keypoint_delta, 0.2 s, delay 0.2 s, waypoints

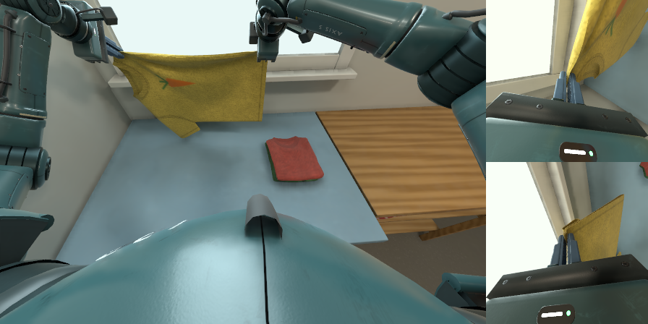R 59 179 559, -1 65 76, 0 76 -65, 5. L -375 180 558, -1 64 77, -1 77 -64, 5. Base. Head 5 52. Camera 565, 0 79 62, 100 0 0

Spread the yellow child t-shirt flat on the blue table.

R500510483499495504499503499 L499509483499503498498496504 B499500500
